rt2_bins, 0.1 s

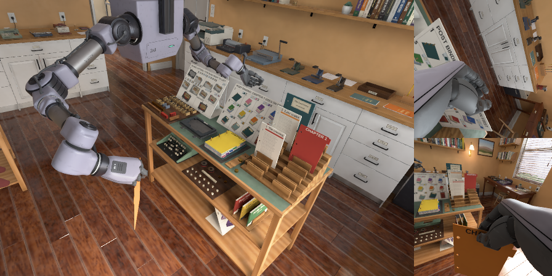R 420 -481 308, -18 49 -85, 81 56 15, 0, tips 15 41 124, 21 53 126, 5 53 125, -12 43 56, -28 40 51. L 403 513 354, 93 30 -19, 33 -57 75, 13, tips 15 -33 125, 22 -61 126, 5 -61 125, -11 -40 66, -27 -37 59. Base. Camera 906 -855 867, -44 70 -56, 81 57 8

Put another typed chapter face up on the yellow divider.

0 128 128 128 128 128 128 255 128 128 128 128 128 128 128 128 128 128 128 128 128 128 128 128 128 128 128 128 128 219 128 128 128 128 128 128 128 128 128 128 128 128 128 128 128 119 124 116
